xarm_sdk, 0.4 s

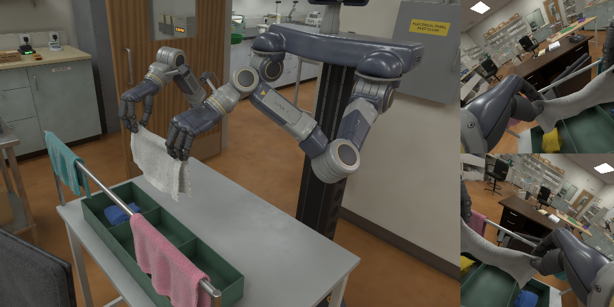R 646 -188 405, 27 21 -94, 96 0 27, 3, tips 16 36 124, 21 53 126, 4 54 125, -12 52 121, -27 49 108. L 644 -2 405, 27 -21 -94, -96 0 -27, 2, tips 15 -38 124, 21 -54 126, 4 -55 125, -12 -47 121, -27 -50 109. Base. Camera 1069 623 794, -62 -63 -46, -73 68 4
right.set_servo_cartesian([646.3, -188.2, 404.8, 163.7, -11.5, 93.3])
right.set_gripper_position(23)
right.move_thumb(15.7, 35.7, 124.1)
right.move_index(20.7, 52.9, 125.9)
right.move_middle(3.8, 53.6, 125.1)
right.move_ring(-12.5, 51.6, 120.8)
right.move_little(-27.3, 48.9, 108.5)
left.set_servo_cartesian([644.0, -2.1, 405.3, -163.7, -11.9, -93.3])
left.set_gripper_position(18)
left.move_thumb(15.0, -37.8, 123.6)
left.move_index(21.0, -54.3, 125.7)
left.move_middle(4.0, -55.3, 124.6)
left.move_ring(-12.4, -47.0, 121.1)
left.move_little(-27.3, -50.2, 109.3)
base.move(0.0, 0.0, 0.0)

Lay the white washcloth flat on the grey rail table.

right.set_servo_cartesian([602.7, -175.4, 368.4, 163.9, -11.5, 93.3])
right.set_gripper_position(0)
right.move_thumb(16.8, 52.3, 117.9)
right.move_index(20.1, 42.4, 121.5)
right.move_middle(4.5, 48.6, 122.9)
right.move_ring(-12.2, 52.3, 121.0)
right.move_little(-27.4, 48.9, 108.5)
left.set_servo_cartesian([600.4, 11.4, 368.4, -163.8, -11.3, -93.4])
left.set_gripper_position(0)
left.move_thumb(17.0, -52.0, 118.4)
left.move_index(20.2, -43.7, 121.3)
left.move_middle(4.3, -52.0, 123.1)
left.move_ring(-12.4, -47.2, 121.0)
left.move_little(-27.4, -50.8, 109.3)
base.move(-0.1, 0.0, 0.0)
